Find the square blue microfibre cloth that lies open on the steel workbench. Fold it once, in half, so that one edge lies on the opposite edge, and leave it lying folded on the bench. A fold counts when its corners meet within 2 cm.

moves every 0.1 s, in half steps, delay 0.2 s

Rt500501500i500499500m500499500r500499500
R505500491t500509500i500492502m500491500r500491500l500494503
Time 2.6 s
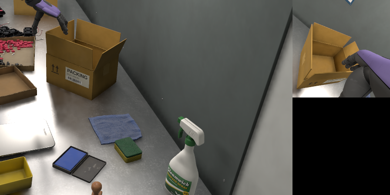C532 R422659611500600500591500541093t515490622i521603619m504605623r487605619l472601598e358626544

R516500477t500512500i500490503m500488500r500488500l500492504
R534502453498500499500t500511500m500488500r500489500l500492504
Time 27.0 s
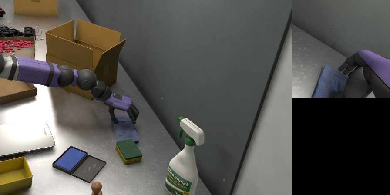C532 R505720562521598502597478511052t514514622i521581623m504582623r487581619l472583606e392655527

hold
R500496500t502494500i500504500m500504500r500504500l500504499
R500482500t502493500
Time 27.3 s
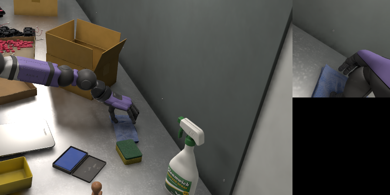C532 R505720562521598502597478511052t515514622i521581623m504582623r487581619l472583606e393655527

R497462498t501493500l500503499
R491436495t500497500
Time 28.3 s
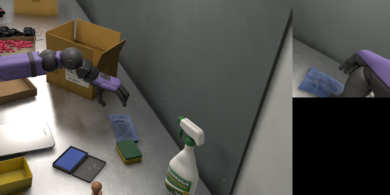C532 R491696554522598502597478511060t515510622i521585623m503585623r487585619l472586605e377665520

hold
R502500501
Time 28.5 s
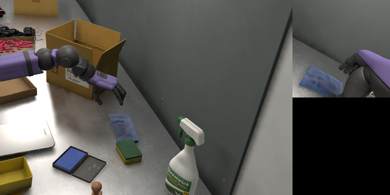C532 R490695553522598502597478511060t515510622i521585623m503585623r487585619l472586605e376665520

hold
hold
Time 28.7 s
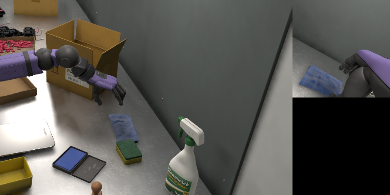C532 R490695553522598502597478511060t515510622i521585623m503585623r487585619l472586605e376665520

hold
hold
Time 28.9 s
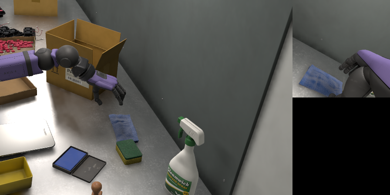C532 R490695553522598502597478511060t515510622i521585623m503585623r487585619l472586605e376665520

hold
hold
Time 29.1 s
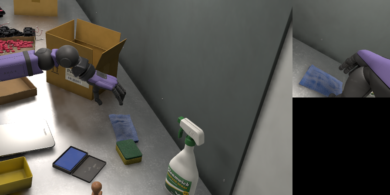C532 R490695553522598502597478511060t515510622i521585623m503585623r487585619l472586605e376665520

hold
hold
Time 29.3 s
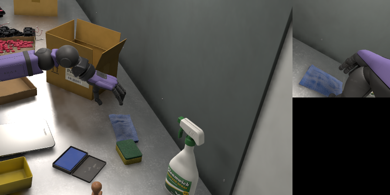C532 R490695553522598502597478511060t515510622i521585623m503585623r487585619l472586605e376665520

done
